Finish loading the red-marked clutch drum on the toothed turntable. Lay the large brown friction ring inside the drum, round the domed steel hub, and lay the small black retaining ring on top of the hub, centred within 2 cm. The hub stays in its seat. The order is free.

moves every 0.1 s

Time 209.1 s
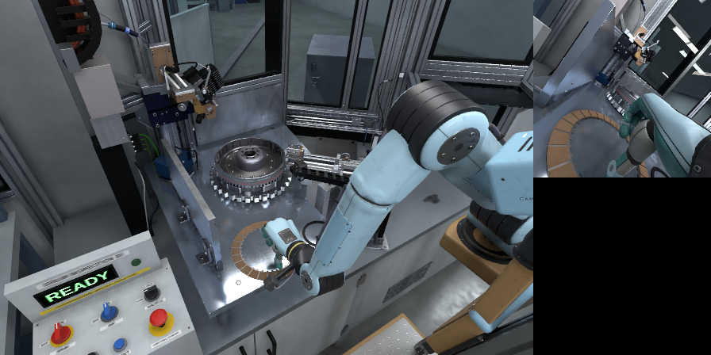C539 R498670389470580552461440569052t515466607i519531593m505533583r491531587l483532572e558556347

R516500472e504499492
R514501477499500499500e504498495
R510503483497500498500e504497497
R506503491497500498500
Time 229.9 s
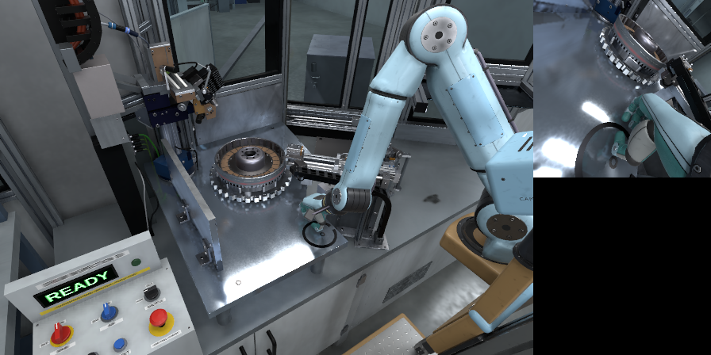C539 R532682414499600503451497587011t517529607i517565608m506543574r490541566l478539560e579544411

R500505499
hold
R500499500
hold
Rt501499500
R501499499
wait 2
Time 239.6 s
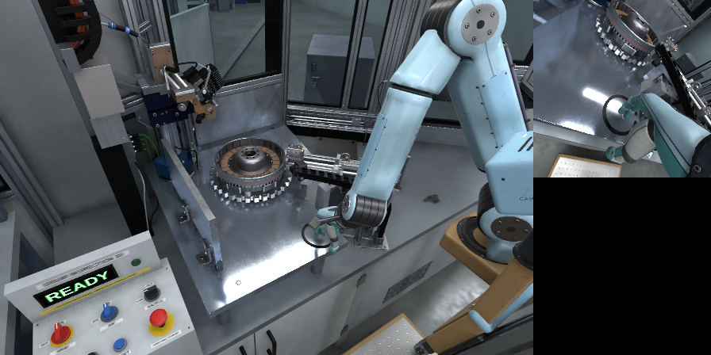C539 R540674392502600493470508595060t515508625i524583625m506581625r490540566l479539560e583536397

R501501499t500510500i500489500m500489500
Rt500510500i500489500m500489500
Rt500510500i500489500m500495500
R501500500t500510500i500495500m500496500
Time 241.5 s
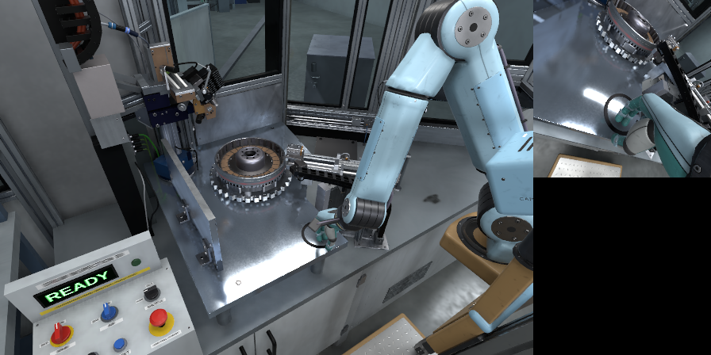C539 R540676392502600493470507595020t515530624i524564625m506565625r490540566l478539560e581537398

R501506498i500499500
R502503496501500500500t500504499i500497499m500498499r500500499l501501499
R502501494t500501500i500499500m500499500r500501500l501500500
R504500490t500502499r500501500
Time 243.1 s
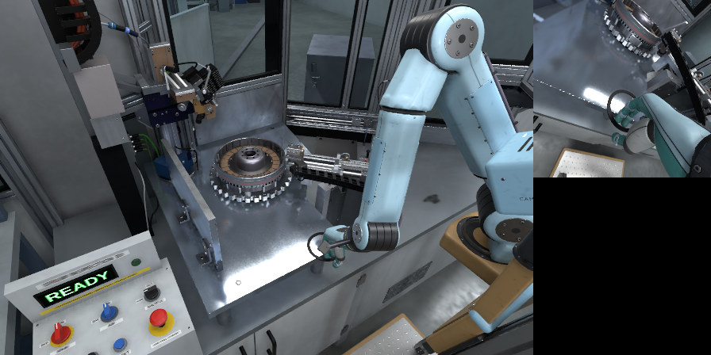C539 R544680380502600494470507595018t515531624i524563625m506563625r490540566l479539559e574541392

hold
hold
R501500500t500502500i500498500m500499500
R500500501t500505500i500495500m500496500
R500500502t500505500i500495500
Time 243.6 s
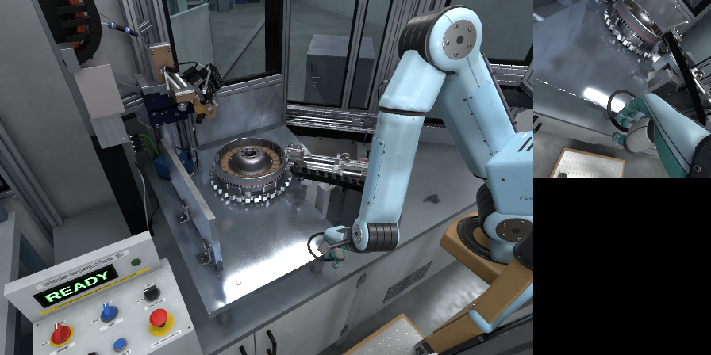C539 R544680380502600494470507595014t515532624i524561626m506561625r490540566l479539559e573541392

R500499502t500505500i500494500m500496500
R500499502t500505500i500494500m500496500
Rt500500499i500496500m500496501
Rt500500499i500500499m500498500
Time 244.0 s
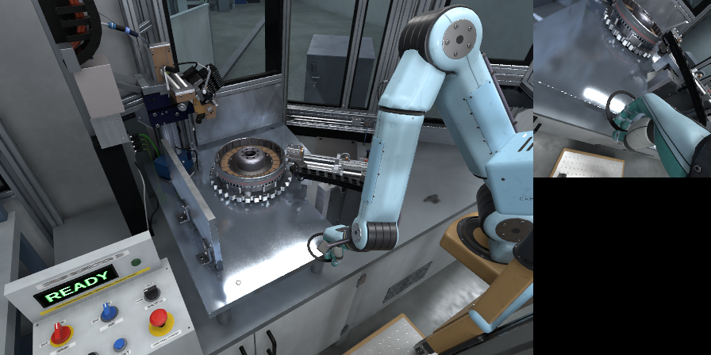C539 R544680381502600494470507595007t515535625i524556626m506557626r490540566l479539559e574541393

Rt501509497i499495498m500498498
Rt501518495i498493497m499496497r500500497l500500497
Rt502522493i498490497m499493496l501500497
Rt502519493m499492496r500500497
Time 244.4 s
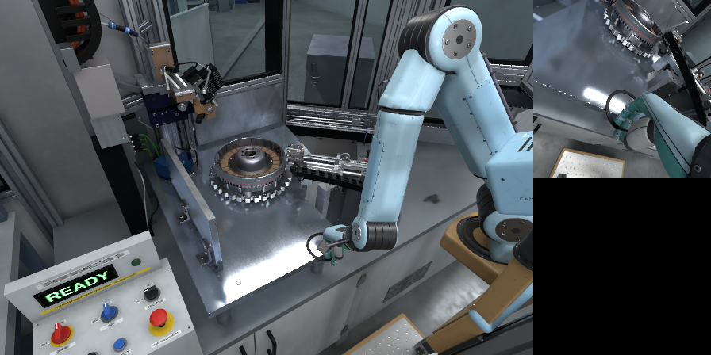C539 R544680381502600494470507595005t515537624i524556626m506557625r490540564l479539558e574541393

Rm500491496r500500497l501501498
Ri498490496l500500498
Rr500500497l500500498
R501498499499500500500i498490496r500500497l500500498
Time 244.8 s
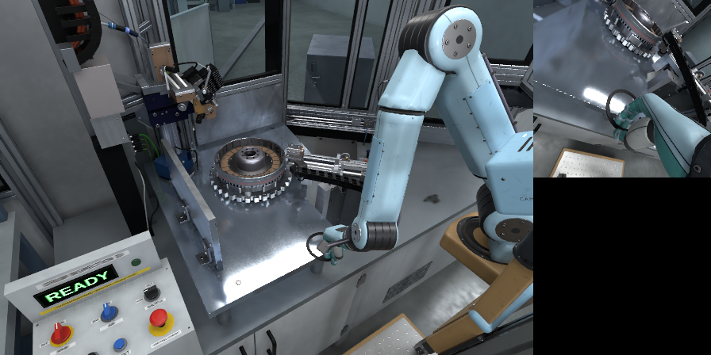C539 R544680381502600494470507595004t515538624i524555626m507557625r490540560l479540555e574541393

R501495499
R500492500r500501498l500501498
R499489502
R496487505
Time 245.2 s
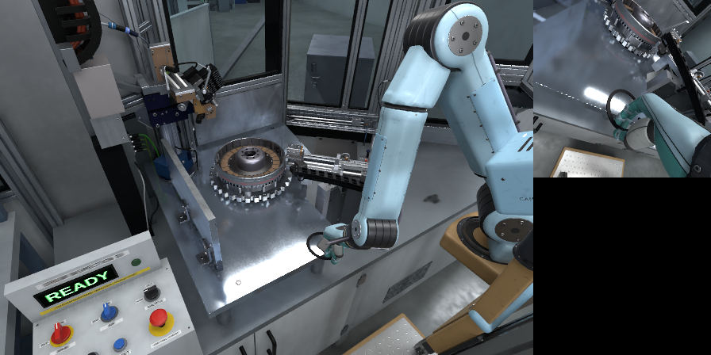C539 R543679381502600493470508595004t515538624i524555626m507558625r490541558l479541552e576539393

R492486510m499490495r499501499l500501499
R488486515
R485486519
R484488520r500501499
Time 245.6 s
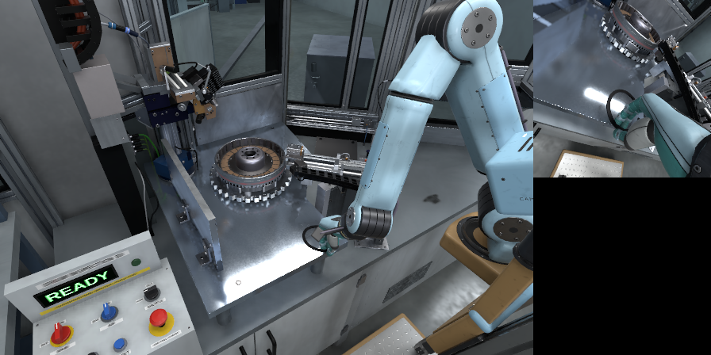C539 R540674385502600493470508595004t515538624i524555626m507557625r490541557l478542551e581536394

R486490519
R489492514
hold
hold
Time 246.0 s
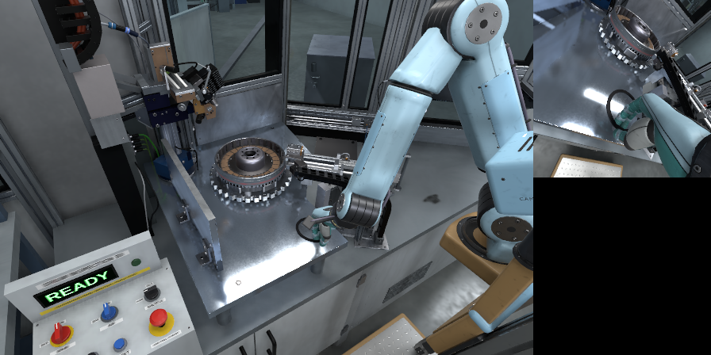C539 R536672390502600493470508595004t515538624i524555626m507557625r490542556l478542551e584535396

hold
hold
R495493502504499501500
R489486506508498502500
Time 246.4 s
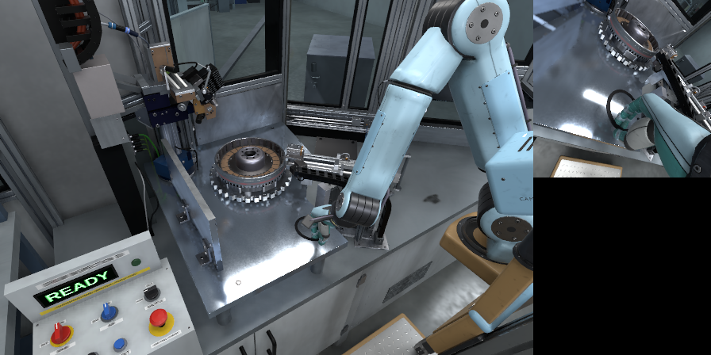C539 R535671391502600495469506595004t515538624i524555626m507557625r490542556l478542551e584535396

R481477509512498504500
R476471513516498506500
R470465519519497507500
R466461525521497508500
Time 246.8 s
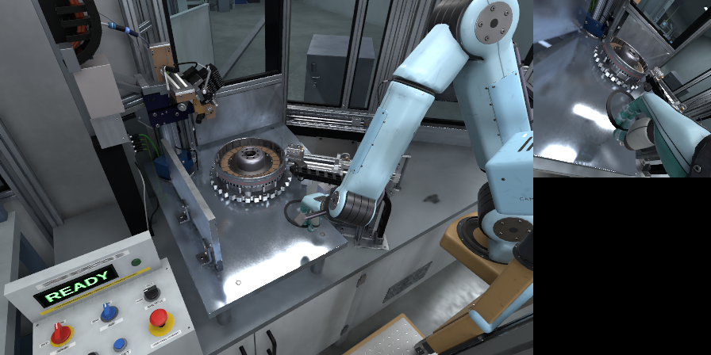C539 R526661397495599512466487593004t515538624i524555626m507557625r490542556l478542551e585534392

R463460532521497508500
R462461538520497508500
R462464543518497507500
R463467548516497506500
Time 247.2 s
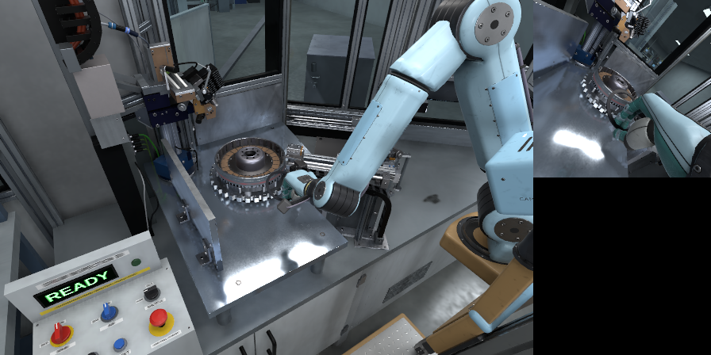C539 R513649410487593533465464587004t515538624i524555626m507557625r490542556l478542551e585534391

R465470552513497505500
R466473555509497503500
R467477559502498499500
R469482561496499495500
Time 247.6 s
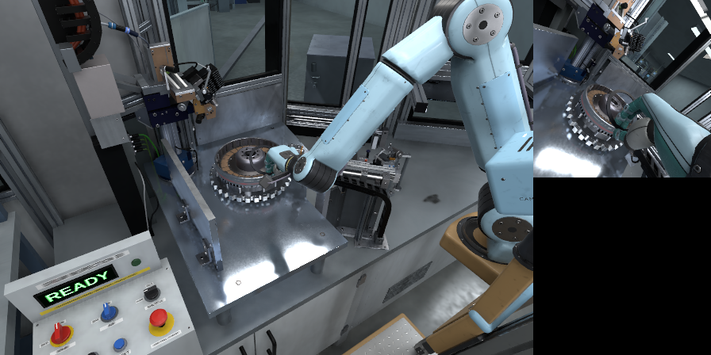C539 R502640429485590540463457583004t515538624i524555626m507557625r490542556l478542551e585534395

R473487560489500491500t503517494i498491497m498489495r500501500e506505529
R476492556484500489500
R479495553481500488500
R480497550480500488500
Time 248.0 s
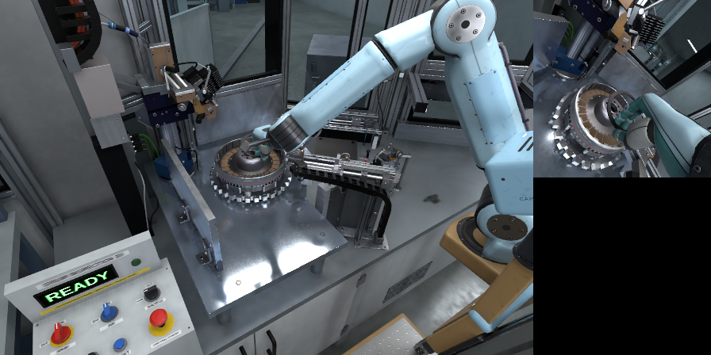C539 R494639447498597524460478589004t516537624i524555626m506556625r490543556l478542551e586537405

R483501546481500489500
R485506540482500490500
R489514531485500491500
R492521524488500493500t501518493m500491495
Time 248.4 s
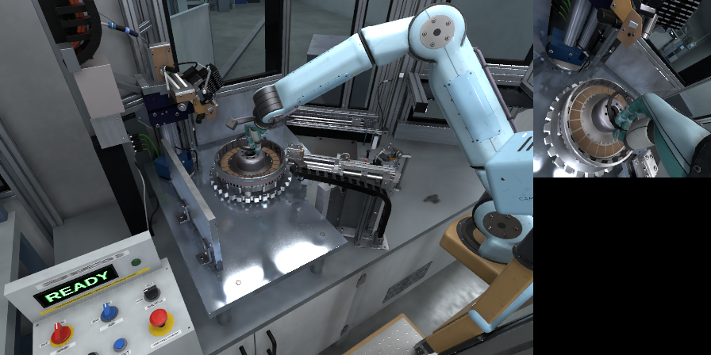C539 R490642460510599504459500591004t516537624i524555626m506556625r490543556l478542551e583545418

R496523516491500495500
R498520510494500497500
R499512504
R500505501
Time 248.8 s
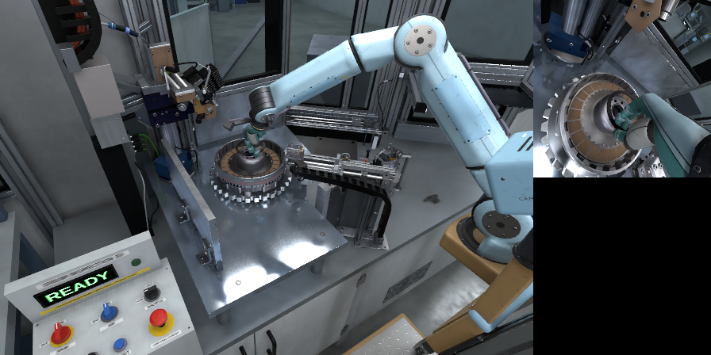C539 R489648463513599497459508591004t516538624i524555626m506557625r490543556l478542551e580551425

Rt500517494
hold
R501499499500501500500
hold
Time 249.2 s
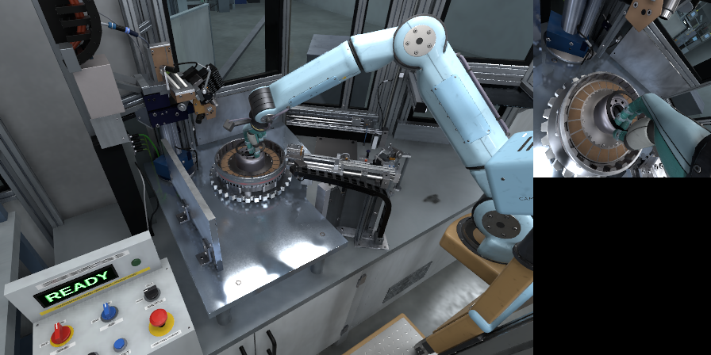C539 R489648463513599497460508591004t515537624i524555626m506557625r490543556l478542551e580551425

hold
hold
R500501500499500500500
R500505500497500499500
R500507500
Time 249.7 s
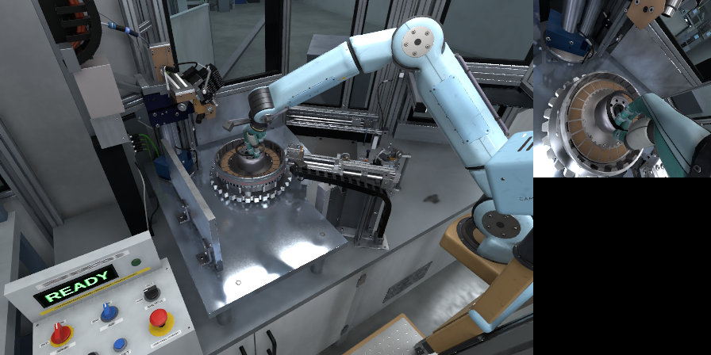C539 R489649463514599495460510591004t515537624i524555626m506557625r490543556l478542551e580552426

R500507499497500499500
R500505499
R501504500498500500500
R501502500
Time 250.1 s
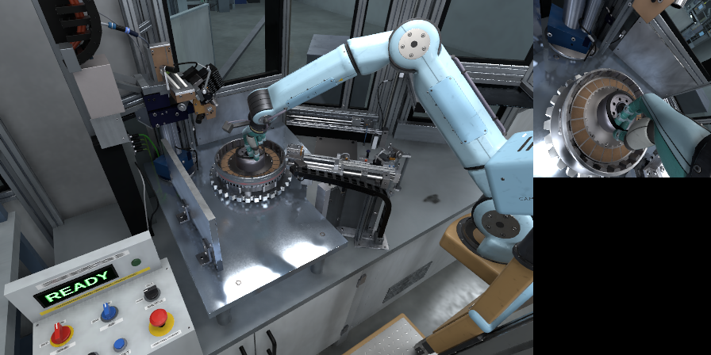C539 R489652463515599492460513591004t515537624i524555626m506557625r490543556l478542551e579554428

hold
hold
hold
Rt501509497i499496498m500495497
Rt500501500i500500501m500499500
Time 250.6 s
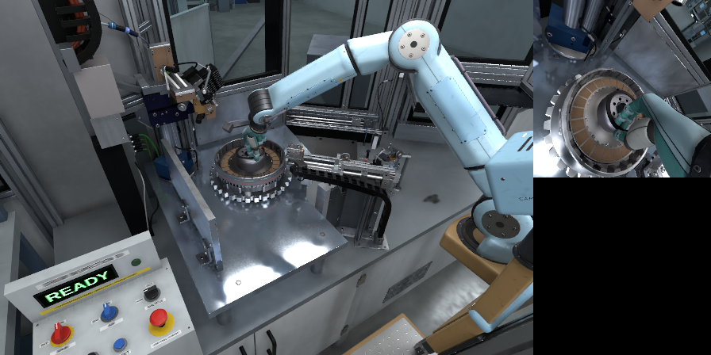C539 R489652463515599492460513591005t515537624i524555626m507557625r490543556l478542551e579554428

Rt500499500i500501500m500501500
hold
Rt500500499i500502499m500501499
Ri500502500m500501500
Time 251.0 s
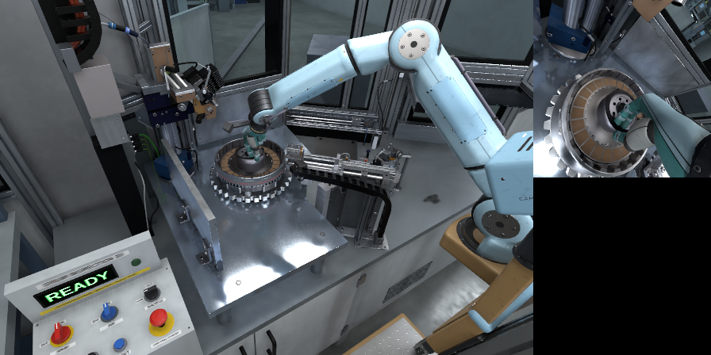C539 R489652463515599492460513591008t515535624i524557626m507559625r490543556l478542551e579554428

Rt500496500i500506500m500505500
Rt500494500i500509500m500506500r500498504l500498504
Rt500496500i500509499m500504500r500499504l500499503
Ri500507500m500501501r500499507l501499506
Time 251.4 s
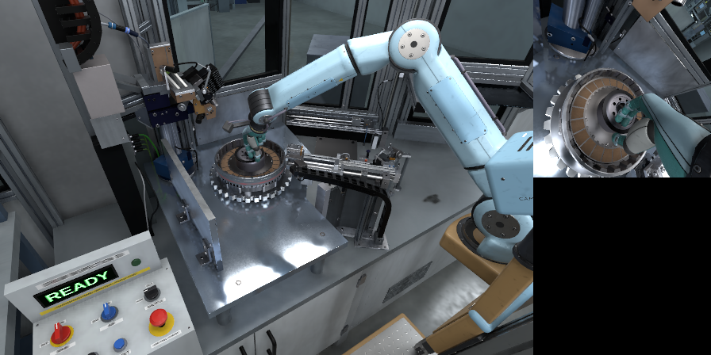C539 R489652463515599492460513591020t515530624i524565625m507564625r490541560l478540554e579554428

Ri500501500m500499500r500499505l501499504
Ri500497500r500499505l501499504
Rr500500502l500500502
Ri500498500r500500501l500500501
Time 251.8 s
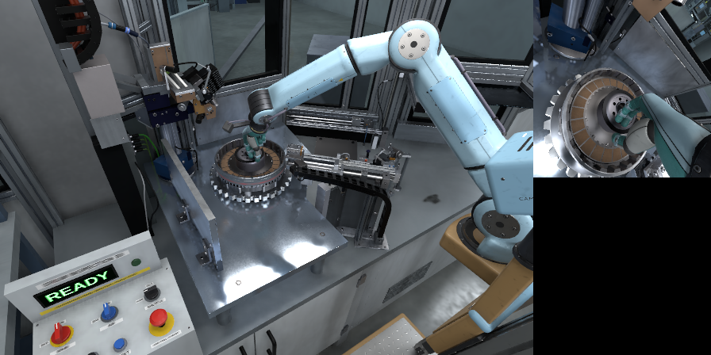C539 R489652463515599492460513591019t515530624i524564625m507563625r490540565l479539559e579554428

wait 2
R501494499t500496500i500504500m500505500
R501489499t500492500i500508500m500508500
R501480499t500490500i500511500m500511500
R501473498t500489500i500511500m500511500
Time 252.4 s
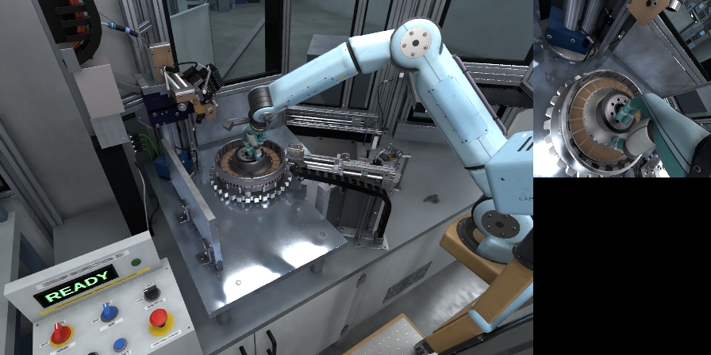C539 R489649463515599492460513591034t515523624i524571625m507571625r490540566l479539559e580553428

R501462496502500501500t500489500i500511500m500511500
R503455491504500502500t500489500i500510500m500510500
R506455481509499506500t500490500i500510500m500509500
R510462470514499509500
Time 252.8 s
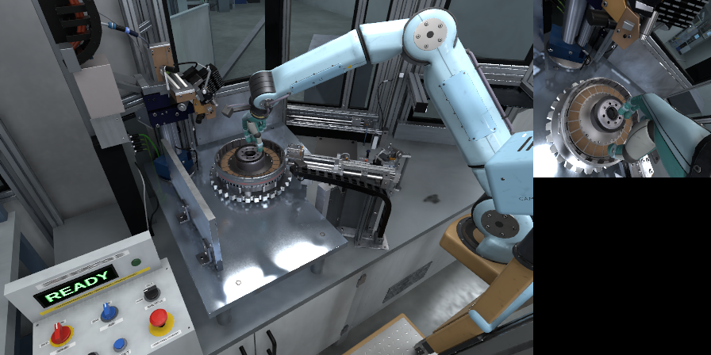C539 R489636461512599496460508591061t515509624i524585625m507585625r490540566l479539559e584547423

R512471463518498512500
R513477461520498513500
R514480460520498513500
R513481460520498513500
